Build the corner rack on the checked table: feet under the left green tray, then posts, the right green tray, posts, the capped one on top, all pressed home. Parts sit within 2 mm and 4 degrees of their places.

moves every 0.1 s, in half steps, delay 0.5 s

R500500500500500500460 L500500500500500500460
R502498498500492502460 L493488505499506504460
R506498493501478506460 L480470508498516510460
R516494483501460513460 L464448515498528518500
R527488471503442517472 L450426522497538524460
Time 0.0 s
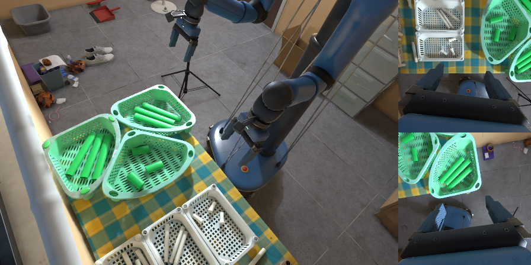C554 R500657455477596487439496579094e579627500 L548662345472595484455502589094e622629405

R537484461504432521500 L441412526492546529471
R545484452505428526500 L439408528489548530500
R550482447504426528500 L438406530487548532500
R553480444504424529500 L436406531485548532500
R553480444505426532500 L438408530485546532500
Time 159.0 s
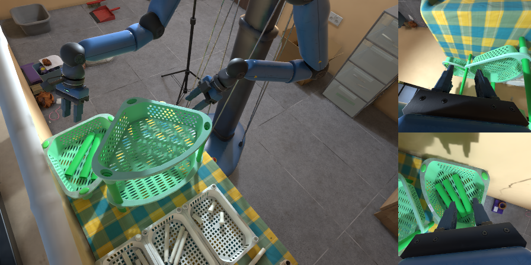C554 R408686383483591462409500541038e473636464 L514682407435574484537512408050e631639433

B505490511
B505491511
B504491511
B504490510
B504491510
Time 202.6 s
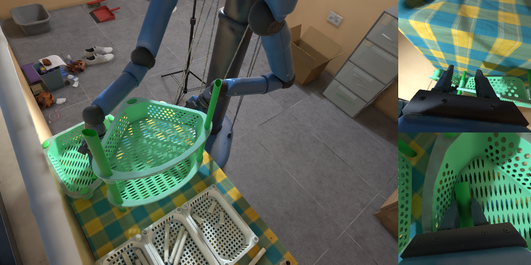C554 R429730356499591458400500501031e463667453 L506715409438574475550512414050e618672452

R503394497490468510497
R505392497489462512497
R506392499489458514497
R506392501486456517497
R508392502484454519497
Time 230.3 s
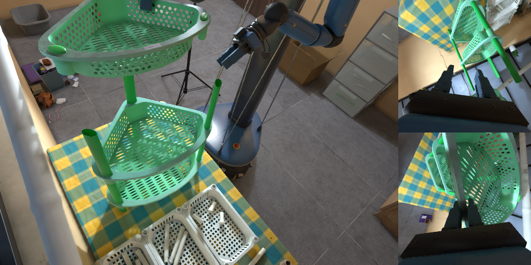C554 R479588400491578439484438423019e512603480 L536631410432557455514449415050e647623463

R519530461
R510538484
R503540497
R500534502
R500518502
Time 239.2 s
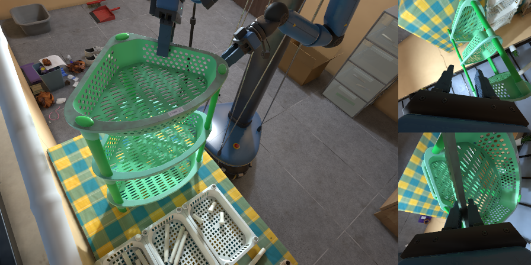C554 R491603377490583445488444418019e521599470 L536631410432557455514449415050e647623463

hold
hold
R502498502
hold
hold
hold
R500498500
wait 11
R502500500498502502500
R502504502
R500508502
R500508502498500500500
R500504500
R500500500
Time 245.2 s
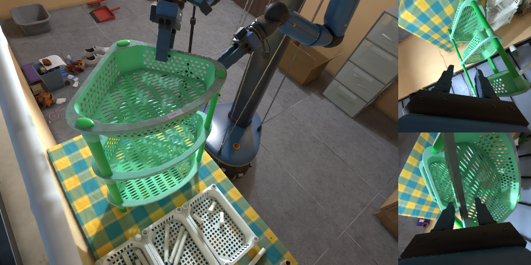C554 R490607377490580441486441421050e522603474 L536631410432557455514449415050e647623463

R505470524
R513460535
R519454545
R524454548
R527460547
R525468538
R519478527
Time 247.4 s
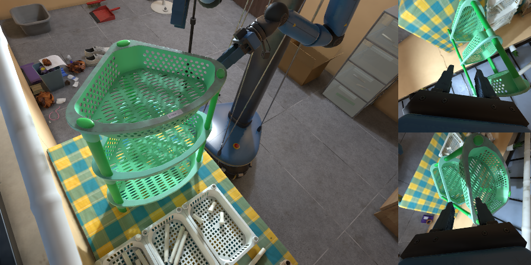C554 R498591394490580441486440421050e524605476 L536631410432557455514449415050e647623463

done
